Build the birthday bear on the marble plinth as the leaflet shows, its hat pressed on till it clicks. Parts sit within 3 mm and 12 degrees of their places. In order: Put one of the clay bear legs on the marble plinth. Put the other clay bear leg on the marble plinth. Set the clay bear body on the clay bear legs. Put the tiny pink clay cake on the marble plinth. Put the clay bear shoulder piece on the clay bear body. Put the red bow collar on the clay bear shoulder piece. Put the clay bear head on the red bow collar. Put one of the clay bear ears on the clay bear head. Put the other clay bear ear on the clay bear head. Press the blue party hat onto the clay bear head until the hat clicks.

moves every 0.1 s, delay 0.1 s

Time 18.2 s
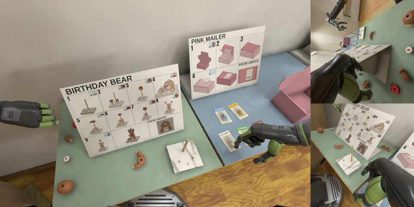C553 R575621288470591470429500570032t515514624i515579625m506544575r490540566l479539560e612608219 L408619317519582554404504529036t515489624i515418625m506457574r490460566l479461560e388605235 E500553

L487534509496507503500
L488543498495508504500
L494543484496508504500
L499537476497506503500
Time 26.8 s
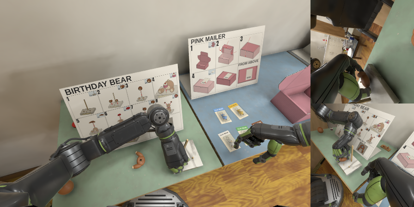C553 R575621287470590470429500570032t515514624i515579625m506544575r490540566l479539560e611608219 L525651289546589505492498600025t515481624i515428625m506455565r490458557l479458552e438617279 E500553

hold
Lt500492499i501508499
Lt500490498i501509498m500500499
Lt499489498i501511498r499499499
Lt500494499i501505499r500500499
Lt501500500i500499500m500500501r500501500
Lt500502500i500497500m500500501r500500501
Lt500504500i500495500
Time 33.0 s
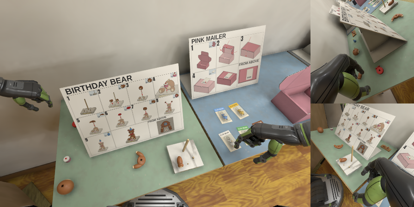C553 R576620287470591470429500570032t515514624i515579625m506544575r490540566l479539560e612608219 L391622336499600503413500450020t515478625i515429626m506457574r490460566l479461559e371561254 E500553

L511523541495461495500
L515527537496461494500
L520530532497462494500
L523532527497464494500
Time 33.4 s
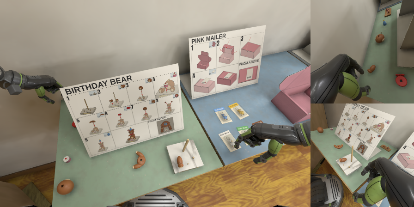C554 R576620287470591470429500570032t515514624i515579625m506544575r490540566l479539560e612608219 L395633353508600495455500411020t515478625i515429626m506457574r490460566l479461559e375567263 E500553

L521526520499472494500
L516518514501480496500
L511512508501487498500
L508507504501492498500
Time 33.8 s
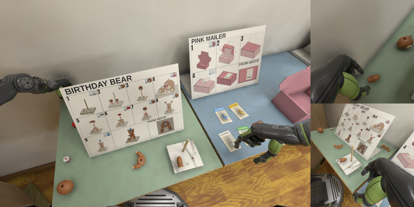C554 R576620287470591470429500570032t515514624i515579625m506544575r490540566l479539560e612608219 L402643361517599498491500400020t515478625i515429626m506457574r490460566l479461559e378570268 E500553

hold
L502500500
hold
hold
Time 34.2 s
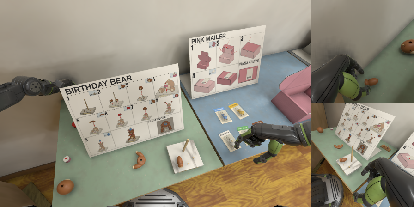C553 R576620287470591470429500570032t515514624i515579625m506544575r490540566l479539560e612608219 L404644363519598500496501400020t515478625i515429626m506457574r490460566l479461559e379570268 E500553

L501499499
hold
L502503499
L504511499500499501500
L505516498
L505517498500499500500e505505507
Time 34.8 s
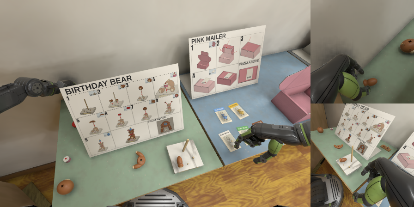C553 R576620287470591470429500570032t515514624i515579625m506544575r490540566l479539560e612608219 L405648362518598500496501400020t515478625i515429626m506457574r490460566l479461559e380572270 E500553

L504515499500499500500t500498500i500502500
L503512500
L502508499
L501503499
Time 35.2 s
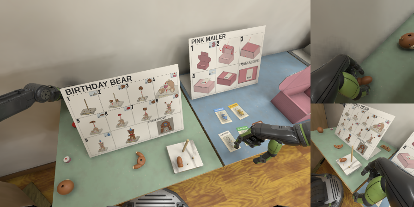C554 R576621287470591470429500570032t515514624i515579625m506544575r490540566l479539560e612608219 L406655362518598500497500400018t515476625i515430626m506457574r490460566l479461559e381574271 E500553

hold
hold
Lt500494500i500507500
hold
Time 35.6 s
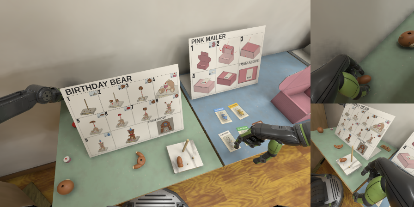C554 R576621287470591470429500570032t515514624i515579625m506544575r490540566l479539560e612608219 L406655362518598500497501400017t515476625i515431626m506457574r490460566l479461559e381575271 E500553

Lt500494500i500507500
L500498499t500495500i500505500
Lt500497499i500505499
Lt501492498i502510497m500500498r500500499l500500499
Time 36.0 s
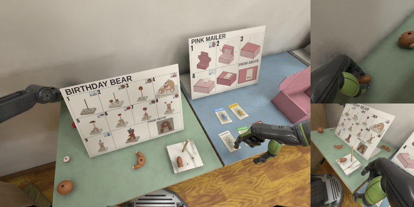C554 R576621287470591470429500570032t515514624i515579625m506544575r490540566l479539560e612608219 L406655362518598500497501400009t515470625i515437626m506457574r490460566l479461559e381575271 E500553

Lt501487496i502514495m500500497r500500497l501500497
Lt501485495i502514495m500500497
L500494499t501483495i502515495m500500497r500500497l501499497
L500487499m500500497r500500497l501499497
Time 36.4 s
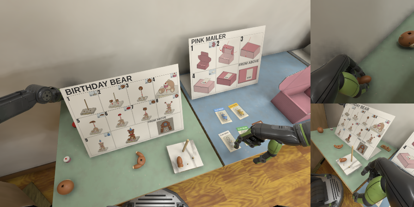C554 R576621287470591470429500570032t515514624i515579625m506544575r490540566l479539560e612608219 L406655362518598500497500400007t515470624i515439626m506456571r490460563l479461557e381575271 E500553

L500481499t502484495m500500497
L501480499m500500497r500500497l500500498
L500484499
Lm500500497r500499497l500500498
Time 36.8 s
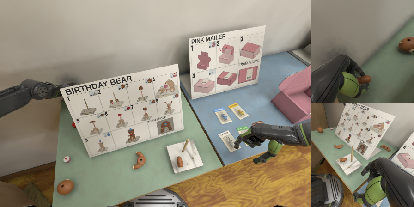C553 R576621287470591470429500570032t515514624i515579625m506544575r490540566l479539560e612608219 L406647362518598500497501400007t515469624i515439626m507456567r490460559l479460553e379571270 E500553

hold
Lm500500497l500499498
hold
Lm500499498r500499499l500499499
hold
L501498499
Lr499499499l500499500
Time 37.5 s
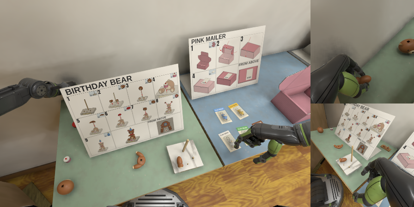C554 R576621287470591470429500570032t515514624i515579625m506544575r490540566l479539560e612608219 L406647362518598500497501400008t515469624i515439626m507455563r490458556l478459551e379571269 E500553

L501498499
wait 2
L492490492500510500500
L484481485500520500500
L479474480500526500500
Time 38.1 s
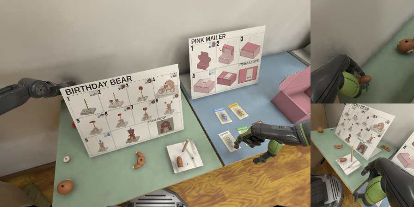C554 R576621287470591470429500570032t515515624i515579625m506544575r490540566l479539560e612608218 L404645360517598498488500401008t515469624i515439626m507455563r489458556l478458551e377570267 E500553

L478472476500531500500
L479470473500534500500
L482471468500537499500
L486473462500540499500
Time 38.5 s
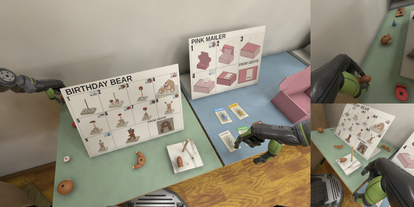C553 R576621287470591470429500570032t515515624i515579625m506544575r490540566l479539560e612608219 L396635351515599491451499413008t515469624i515439626m507455563r489458556l478458551e376568263 E500553

L491476457500541500500
L497481452499541500500
L504486447499541500500
L511491444499540500500
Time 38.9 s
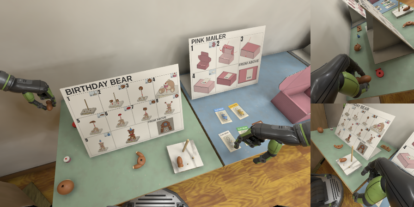C554 R576621287470591470429500570032t515514624i515579625m506544575r490540566l479539560e612608219 L392625333507599484411500455008t515469624i515439626m507455563r489458556l478458551e374566260 E500553

L517496442499538501500
L522500442499537501500
L527503443498536500500
L533506448498535500500
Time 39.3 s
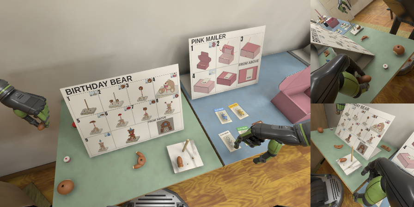C553 R576621288470591470429500570032t515514624i515579625m506544575r490540566l479539560e612608219 L400624307496599483402499517008t515469624i515439626m507455563r489458556l478458551e370562250 E500553

L539509454499534500500
L545513459499532500500
L550516467499529500500e506512518
L552518474499525500500
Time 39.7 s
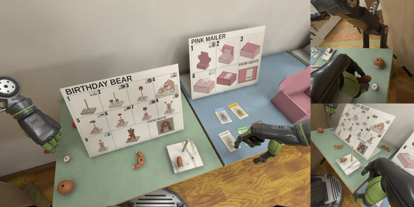C553 R576621288470591470429500570032t515514624i515579625m506544575r490540566l479539560e612608219 L417629289488598486421499561008t515469624i515439626m507455563r489458556l478458551e371565253 E500553

L553518481500522500500
L555520483500520500500
L555520485500519500500
L555520485500520500500e536531544
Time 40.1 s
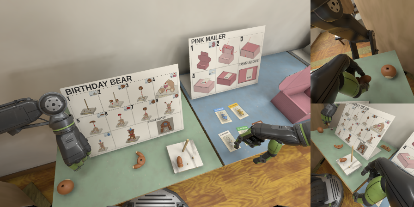C553 R576621287470591470429500570032t515514624i515579625m506544575r490540566l479539560e612608219 L440637281484598491445499584008t515469624i515438626m507455563r489458556l478458551e381578268 E500553

L555520485500520499500e543529543
L554520486500519499500e549530539
L552519486500518500500
L544517487500516500500
